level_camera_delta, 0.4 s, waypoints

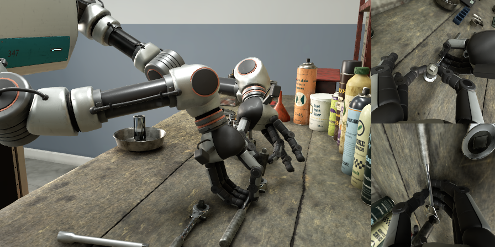R 117 326 675, 42 89 -19, -81 45 37, 5, tips 0 -17 146, 23 5 145, 0 5 145, -23 6 145. L 163 270 750, -1 63 -78, -96 -21 -16, 16, tips 0 16 143, 23 -78 145, 0 -18 145, -23 -78 145. Base. Camera 342, 0 26 97, 100 0 0

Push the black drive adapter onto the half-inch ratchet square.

R501518497500500502495t500510497i500502501m500501501r500501501 L494504494507501483485t500469482i500500500m500548465r500500500 B500500500
